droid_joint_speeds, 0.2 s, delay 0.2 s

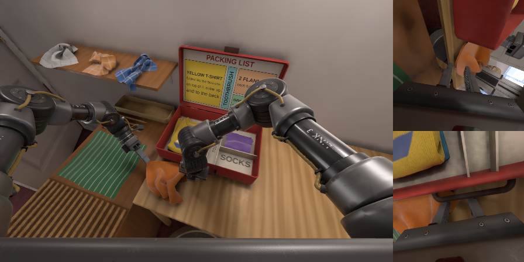R joints 81 -7 -119 100 -65 -23 34, 397 13 19, 15 2 -99, -29 -95 -7, 42. L joints 82 30 -132 69 -37 57 -81, 462 235 38, -50 -58 -64, -42 -49 77, 28. Torso joints 747. Base. Head 0 52. Camera 125 0 686, 62 0 -79, 0 -100 0

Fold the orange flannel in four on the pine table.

[0.00, 0.00, 0.00, -0.01, 0.01, 0.00, -0.04, 0.62, -0.06, -0.01, 0.04, 0.04, 0.02, -0.08, 0.03, 0.75, 0.000, 0.000, 0.000, 0.00, 0.00, 0.00]
